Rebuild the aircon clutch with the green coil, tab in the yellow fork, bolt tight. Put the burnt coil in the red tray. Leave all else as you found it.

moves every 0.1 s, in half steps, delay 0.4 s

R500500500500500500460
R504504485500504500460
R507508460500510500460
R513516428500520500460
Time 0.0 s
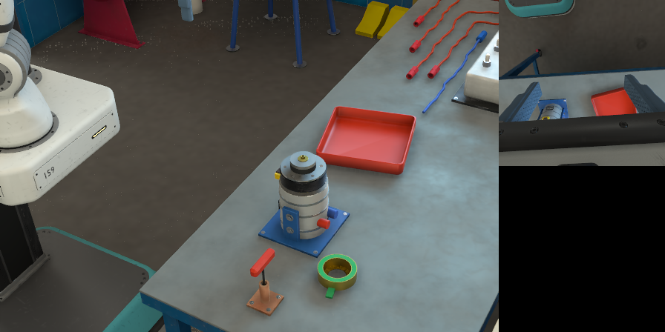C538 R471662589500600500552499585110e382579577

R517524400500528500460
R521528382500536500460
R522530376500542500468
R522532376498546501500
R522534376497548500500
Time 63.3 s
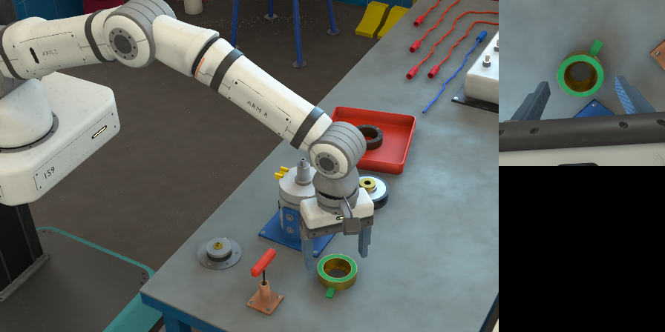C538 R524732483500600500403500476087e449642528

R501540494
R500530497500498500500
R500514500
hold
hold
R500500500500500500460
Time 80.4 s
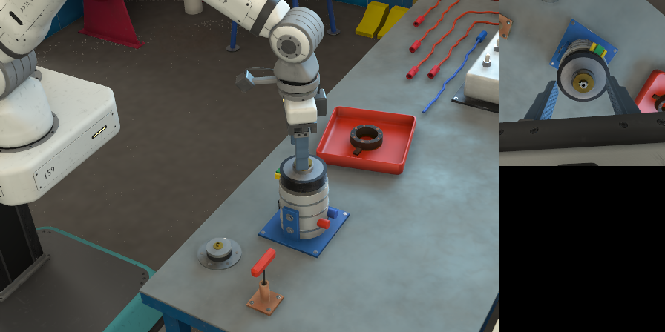C538 R510699515500600500494500600064e431605549

R412576466
R424586469
R442596476
R461594484
R480576493
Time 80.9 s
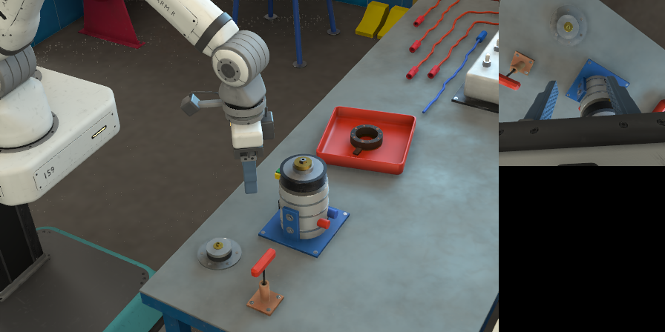C538 R487705505500600500494500600064e419597545

R492550499
R497522500
hold
hold
hold
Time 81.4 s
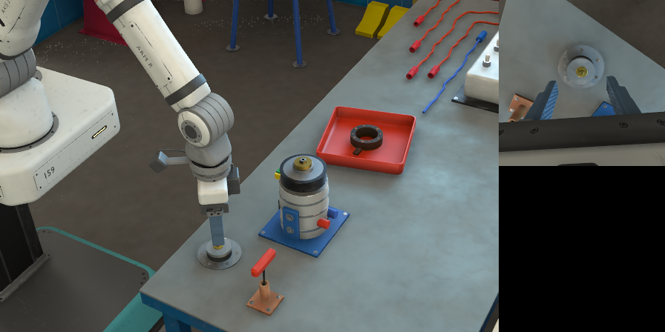C538 R474728500500600500494500600064e421602537

R502520499
R502538499
R500544500
R500532500500500500460
R500518500500500500460
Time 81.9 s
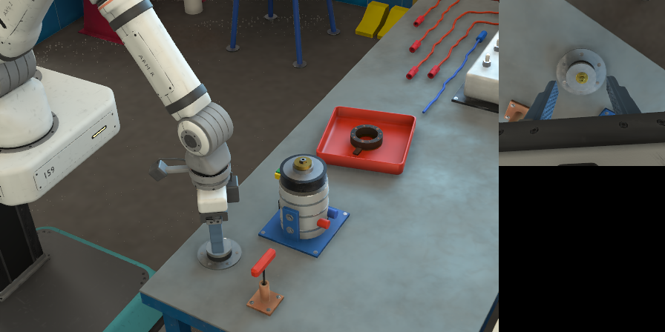C538 R473731500500600500494500600064e423604536

R502508499500500500460
R500502500500500500460
R498500501500500500460
R498500501500500500490
R500500500500500500490
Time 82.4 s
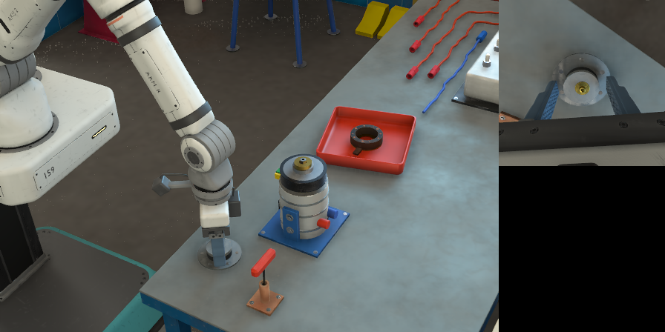C538 R473739499500600500494500600059e426608534

R500500500500500500490
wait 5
R499502498
hold
hold
hold
R500488500
R501472502
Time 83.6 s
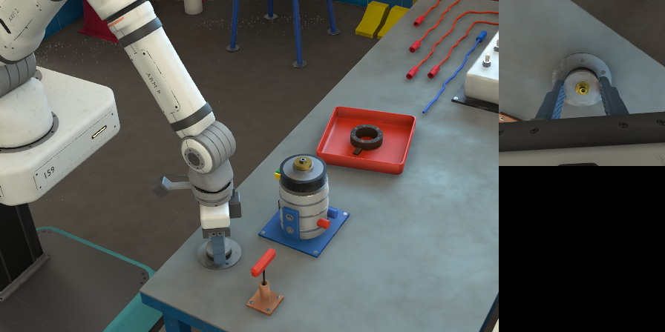C538 R473739499500600500494500600045e427608534

R506446501
R511424504
R522408509
R531398514
R542394519
R550396520
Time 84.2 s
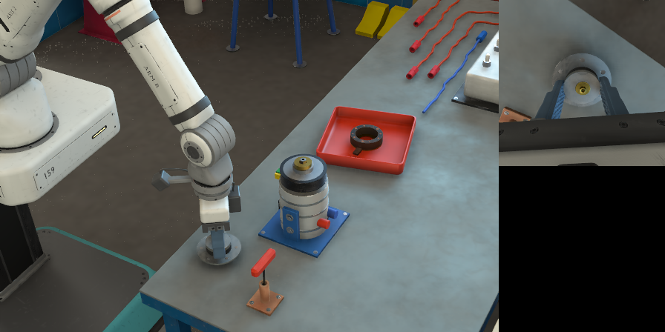C538 R474734499500600500494500600045e424606535

R558400524
R564406525
R573420531
R580436533
R584464535
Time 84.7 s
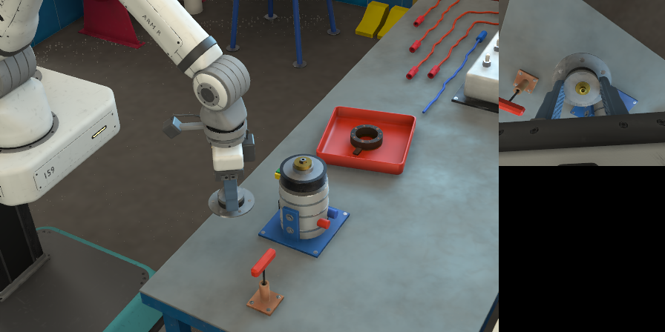C538 R482709503500600500494500600045e418597544

R581488535
R569516529
R550530520
R526534511
R509528506499500498500
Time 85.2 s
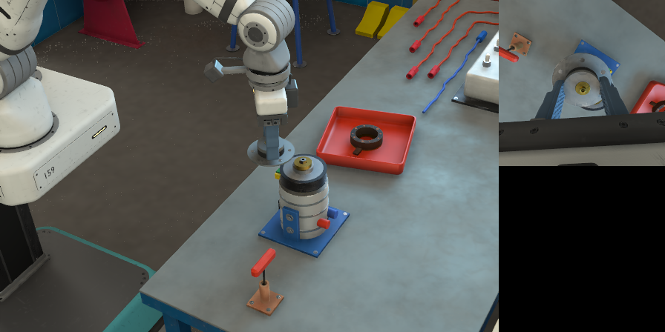C538 R501691511500600500494500600045e423599549

R501516502
hold
hold
hold
hold
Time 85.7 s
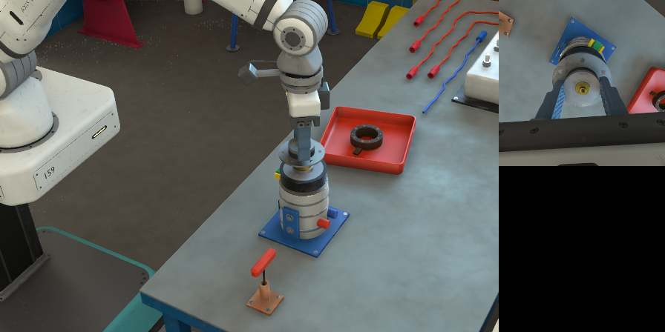C538 R512697516500600500494500600045e432606549

R500510500500502500500
R501522502500504500500
R501526502500504500500
R500522500
R500520500500502500500
R500518500
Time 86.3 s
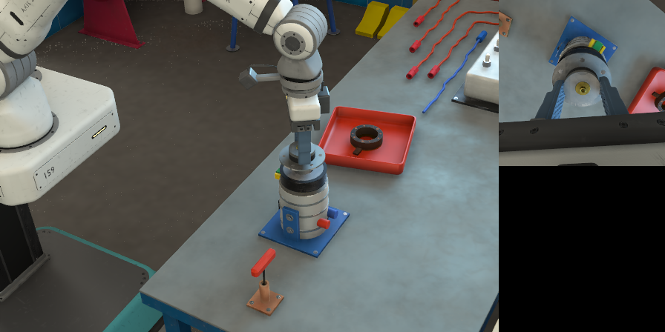C538 R513700516500600500495500600045e433606549

R498512501
hold
R498504501
R498502501
hold
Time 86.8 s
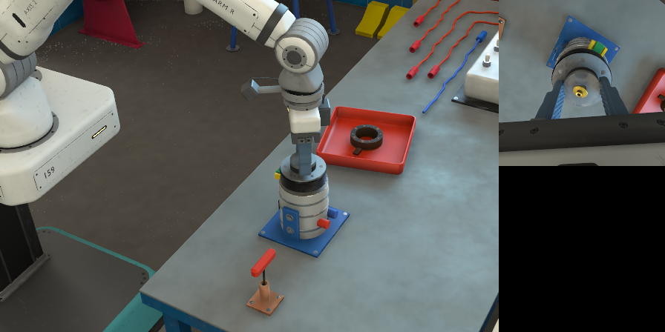C538 R513705516500600500497500600045e435608548

hold
R500498500
hold
hold
hold
R500500500500500500519
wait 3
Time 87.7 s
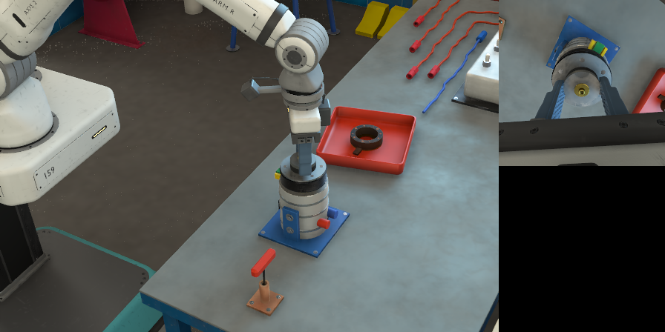C538 R513705516500600500497500600045e435608548

hold
hold
R498490501
R498470501
R495448494500496500481
R490436477500486500500
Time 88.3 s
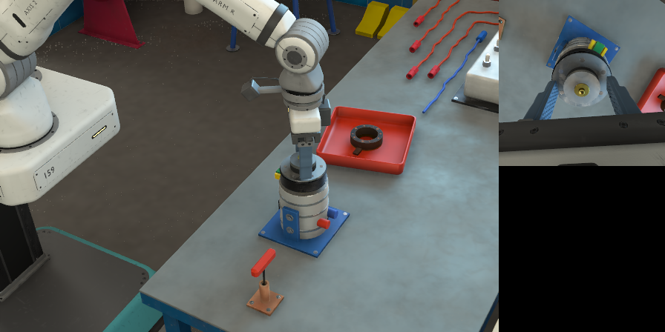C538 R513705516500600500497500600064e435608548

R481440454500472500500
R468458424500458500500
R457482400500448500500
R453504388500442500500
R455522389500438500500
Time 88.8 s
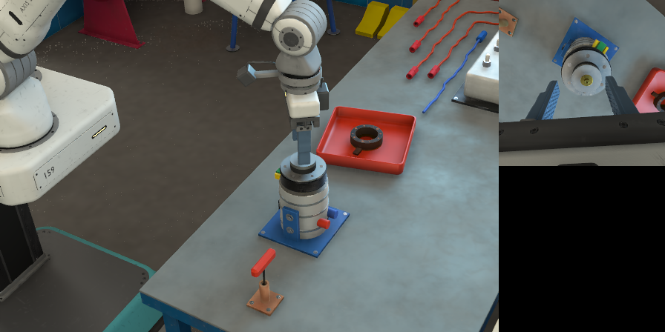C538 R512694513500600500490500599056e432606549

R455538394500436500500
R457552400500438500500
R461566412500446500500
R470570430500456500500
R482562459500470500500
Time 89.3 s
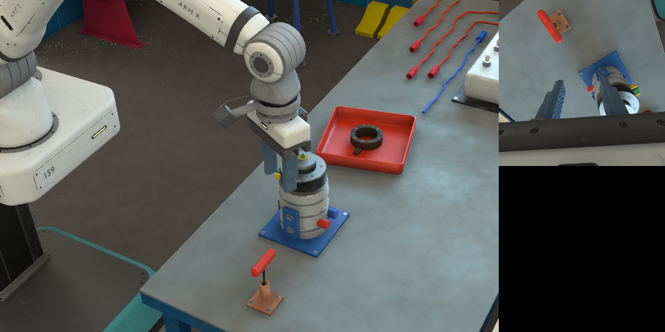C538 R501693487500600500444500583045e427606538

R492546483498482501500
R498522497
R500506500
hold
hold
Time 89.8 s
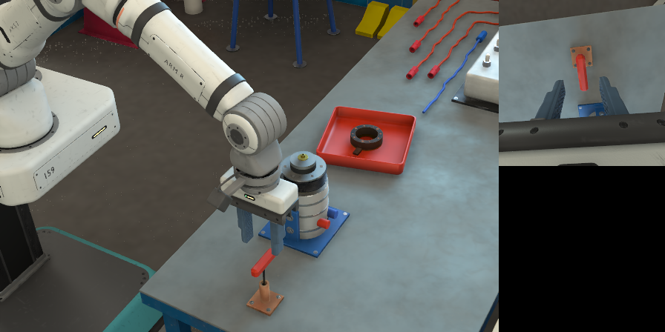C538 R493709469500600501417500555045e428615525

hold
R501522502
R501548504
R501568504498500501500
R500568500
R500556500
R499538498
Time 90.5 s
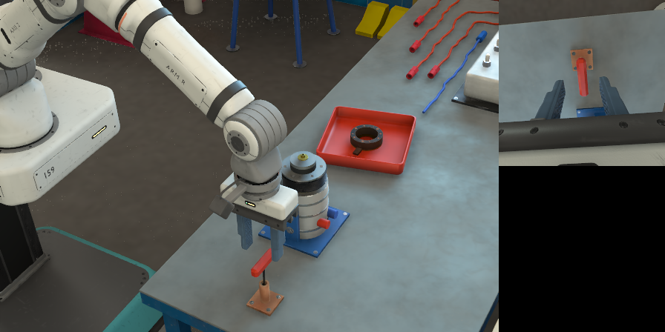C538 R493712469500600500416500554045e429617524

R498518501
hold
R500500500
R500500500500500500460
R500500500500500500460
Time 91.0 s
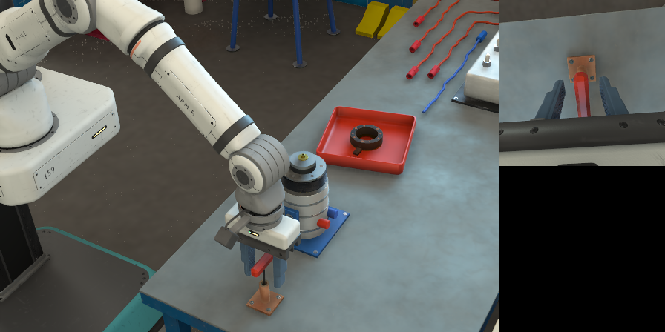C538 R494728470499600499416500554045e432623522

R500500500500500500460
hold
R500500500500500500465
hold
hold
hold
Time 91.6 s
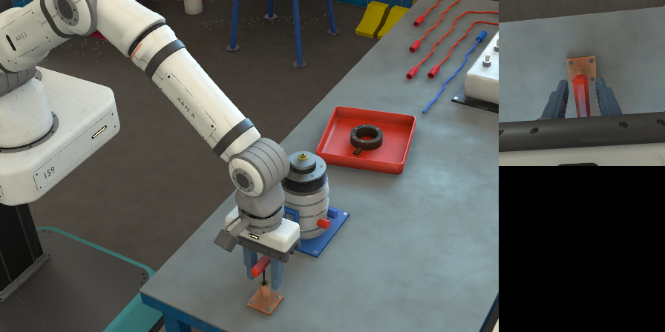C538 R494728469499600499416500554031e433623522

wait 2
R500474500
R500448500500498500500
R501418502500492500500
R503404508500480500500
R510392527500458500500
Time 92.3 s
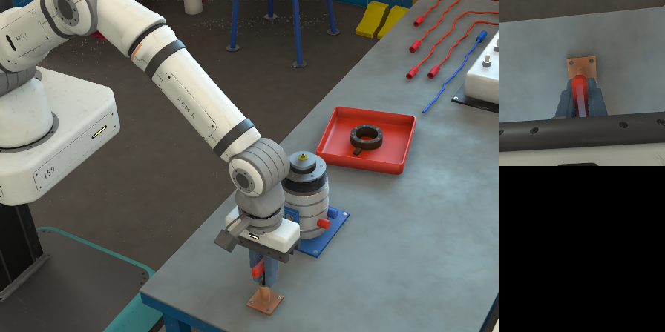C538 R494728469499600499416500554013e433623522

R520388550502436499500
R531398574503418500500
R538414591501410502500
R543432605501406502500
R547444612503406500500
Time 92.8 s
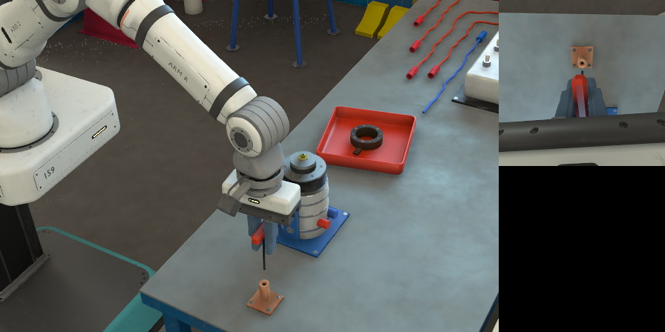C538 R495708472500600499408500540013e428614527

R546456615503412500500
R545466611502422499500
R537478592502444499500
R526486565502464499500
R515494534501484502500
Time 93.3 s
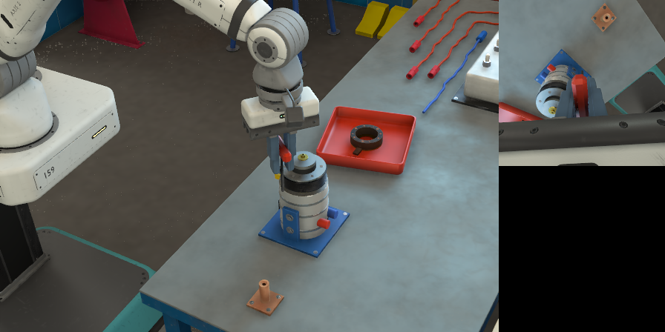C538 R504687496500600499407500463013e427605541

hold
R500500500500500500500
hold
hold
R500514500
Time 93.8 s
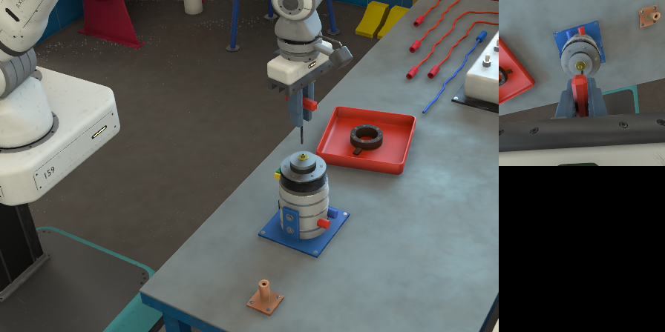C538 R513682516500600500433500426013e429602551

R501526502
R501530502
R501522502
hold
R500502500
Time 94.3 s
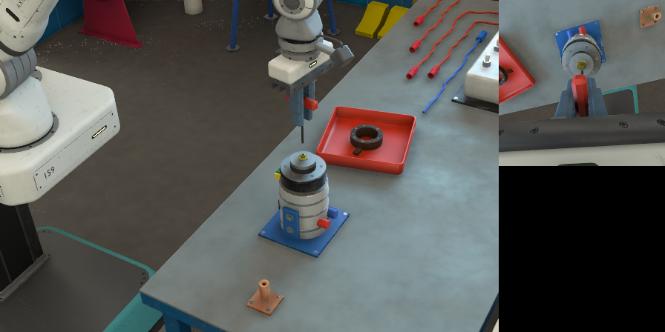C538 R513682516500600500433500426013e429602551

hold
hold
R497502500
R497506500500502500500
R498508501500504500500
R500508500500506500500
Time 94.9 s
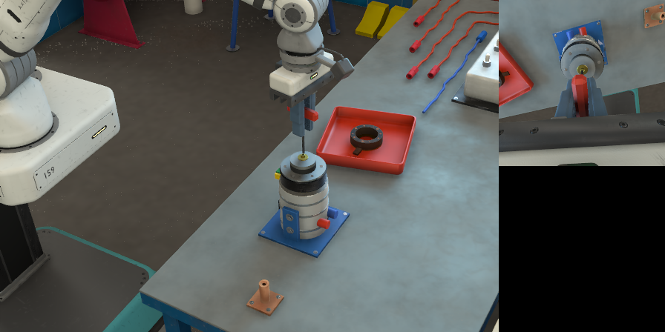C538 R513687516500600500433500426013e430604550

R500506500500506500500
R500502500500514500500
R500500500500552500500
R502500499500594500500
R502500499500616500500
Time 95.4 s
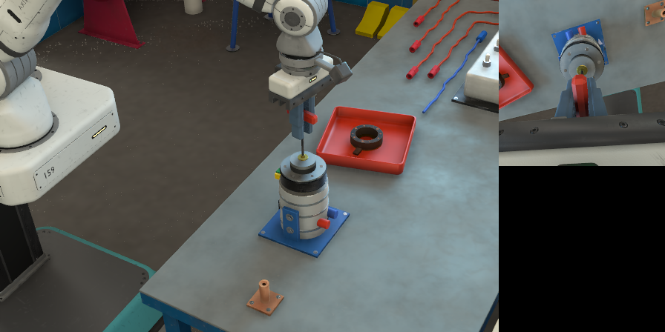C538 R513689516500600500430500428013e430604550

R502500499497620500500
R502500499497620500500
R502500499497620500500
R500500497500620500500
R500500497500620500500
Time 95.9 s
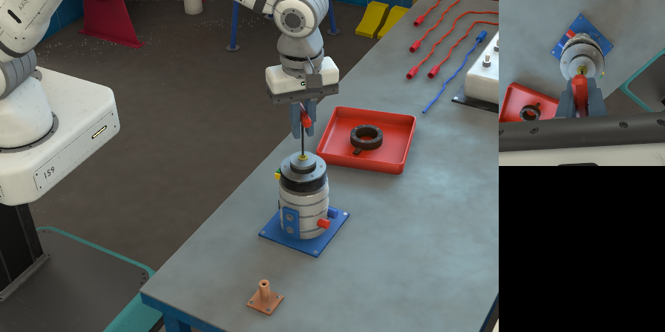C538 R513689516500600501401500487013e431604550

R500500497497620500500
R499500498497620500500
R499500498497620500500
R499500498500620500500
R499500498500620500500
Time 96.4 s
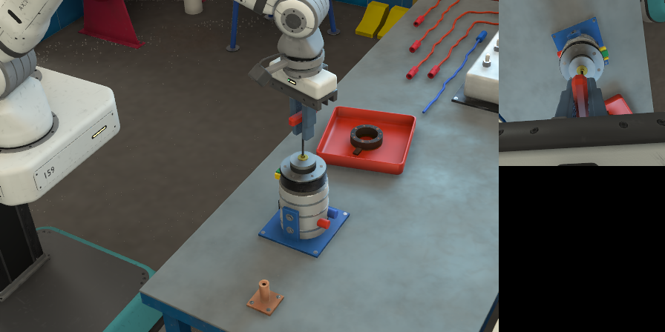C538 R513689516500600501441499581013e431604550

R499500498498622501500
R499500498498622501500
R497500500500620500500
R497500500499620498500
R497500500497620500500
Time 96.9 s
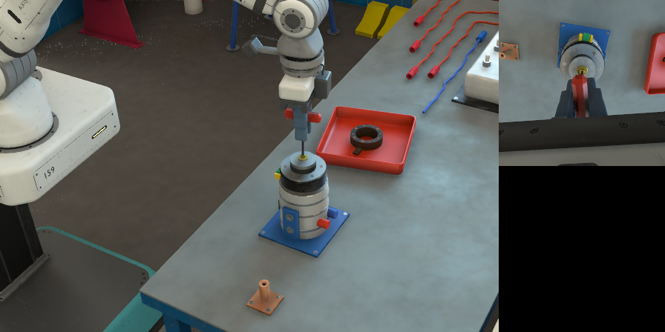C538 R513689516500600500542500591013e431604550

R498500501498620501500
R498500501500620500500
R498500501500620500500
R498500501500620500500
R498500501500622500500
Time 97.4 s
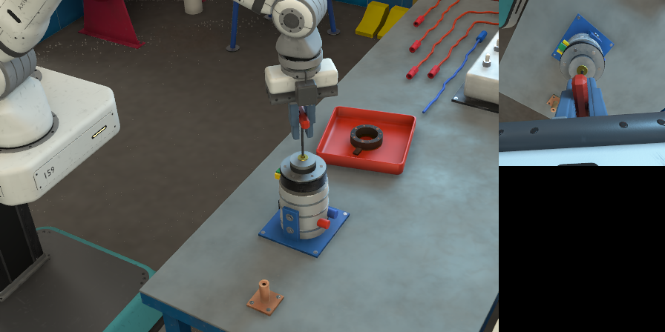C538 R513689516500600500600500506013e430604550

R498500501500622500500
R501500502500620500500
R501498502498610501500
R500494500498566501500
R500488500499508498500
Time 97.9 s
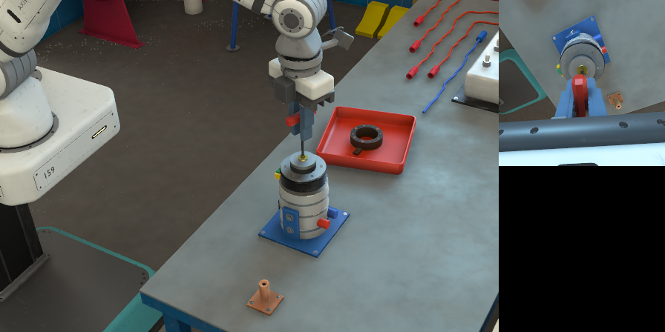C538 R512689516500600500552500415013e430604550

R499486498500444497500
R499490498500400500500
R500498500501380502500
R500500500501376502500
R499500498502376499500
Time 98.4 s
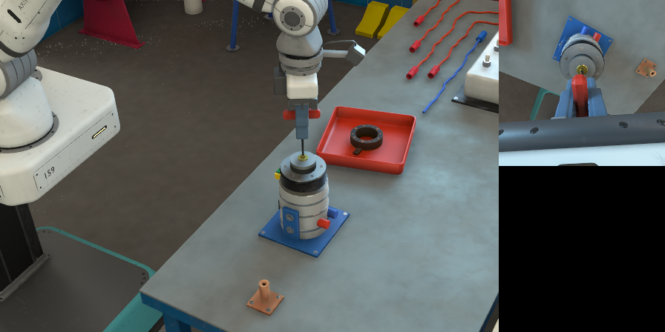C538 R513688516500600500502500400013e430604550

R499500498502376499500
R500498500500376500500
R502498499500376500500
R502498499501376502500
R502500499501376502500
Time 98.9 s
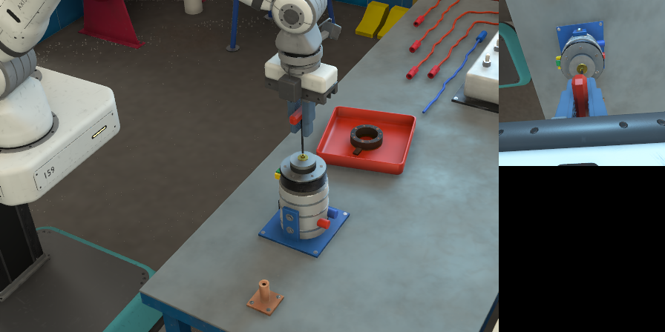C538 R512687516500600500588500453013e430603550

R501500502500374500500
R501500502500374500500
R501498502500376500500
R501500502501376502500
R501500502500376500500
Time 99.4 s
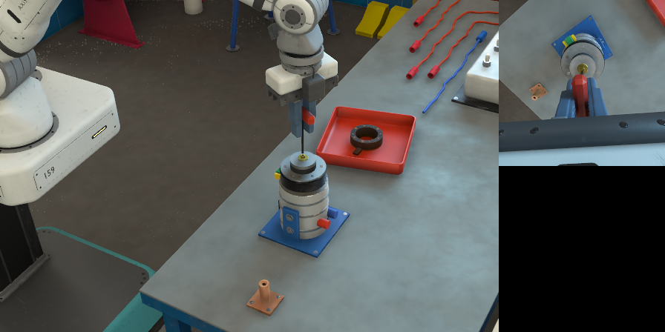C538 R513687516500600500581500558013e430604550

R500500500500374500500
R500498500500374500500
R498498501501376502500
R500498503501376502500
R500500503502376499500
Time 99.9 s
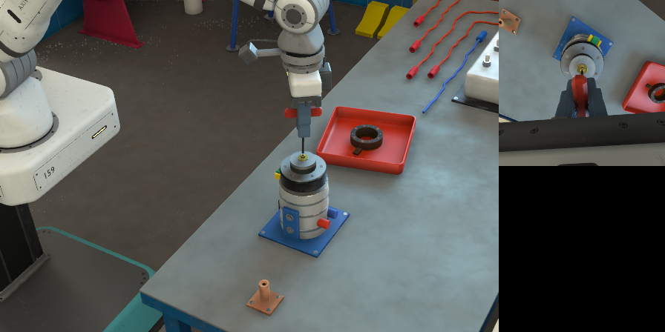C538 R513687516500600500484500599013e430604550

R498500501502374499500
R497502500500374500500
R498502501500376500500
R498500501500384500500
R497498500500424500500
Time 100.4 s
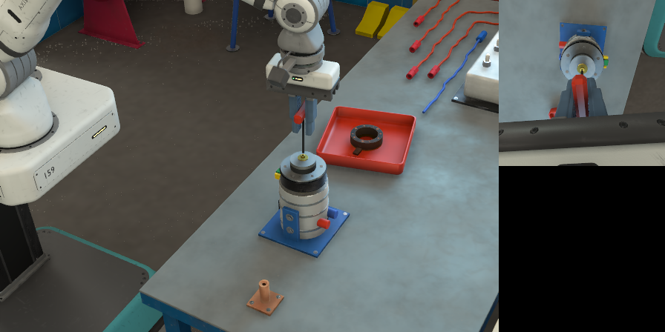C538 R513687516500600500404500529013e430604550

hold
hold
R500500500500500500500
hold
hold
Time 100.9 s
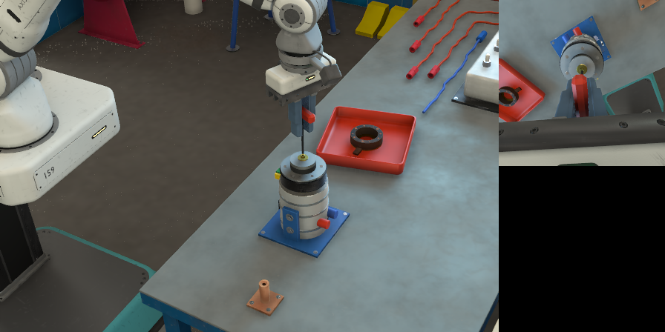C538 R513688516500600500417500444013e430603551

R501500502
R501502502500502500500
R501506502500504500500
R500508500500504500500
R500506500500506500500
R502504499500514500500
R502502499500554500500
R503500500499596498500
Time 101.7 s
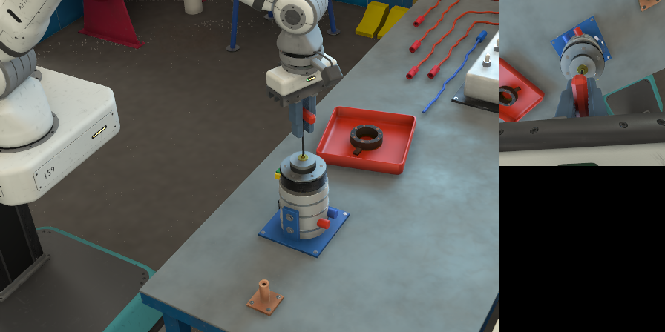C538 R513688517500600500417500445013e430604551

R503500500499620498500
R502500499499624498500
R502500499499626498500
R502500499499626498500
R502500499499626498500
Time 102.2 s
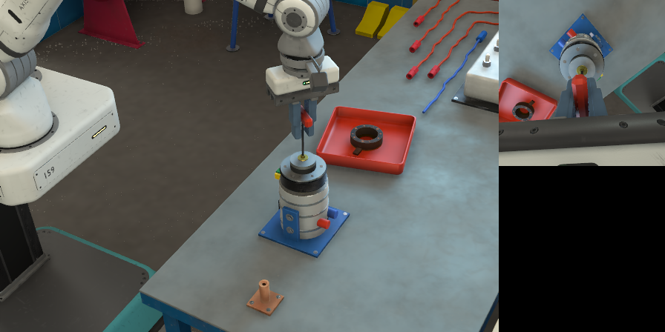C538 R513689517499600500402499479013e431604550

R502498499499626498500
R502500499499626498500
R500500497499624498500
R499500498499624498500
R499498498500626500500
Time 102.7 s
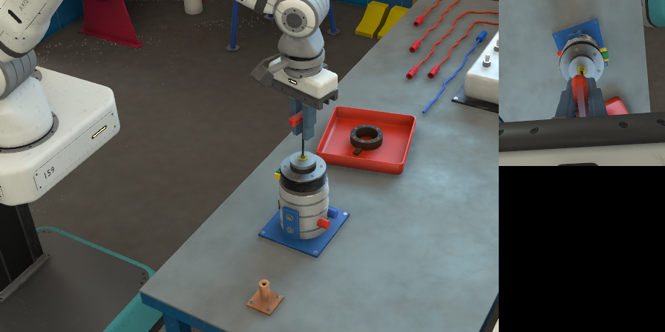C538 R513689516500600500438500578013e431604550

R499500498500626500500
R500500500500624500500
R498500501497624500500
R498498501497626500500
R498498501499626498500
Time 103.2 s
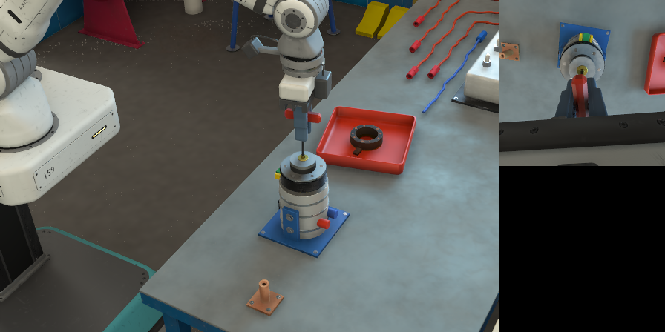C538 R513689516500600500543500590013e431604550

R498500501502624499500
R498500501500624500500
R500500503500626500500
R500500503500626500500
R500500503499626498500
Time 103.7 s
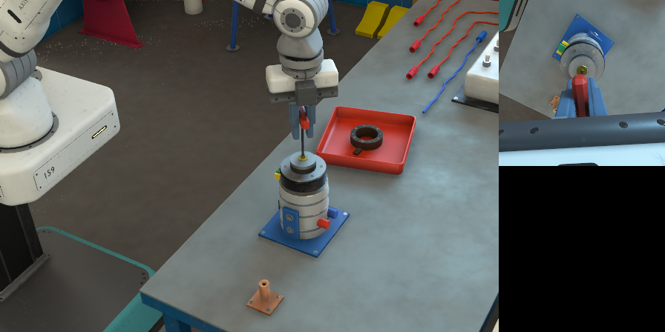C538 R513689516500600500600500501013e431604550

R501500502499624498500
R501498502500616500500
R501494502502568499500
R501488502500508500500
R500486500500444497500
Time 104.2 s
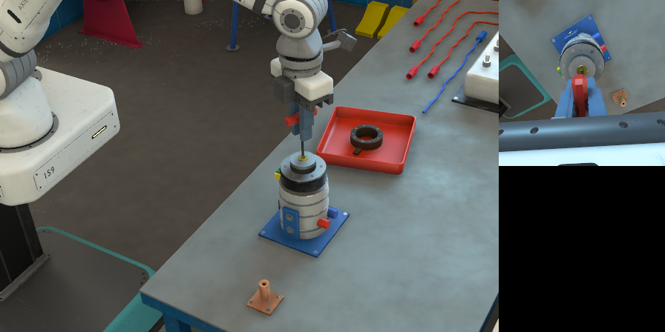C538 R513689516500600500545500411013e430604550

R500490500502402499500
R498498497500380500500
R499498498500376500500
R500498500500376500500
R502498499501376502500
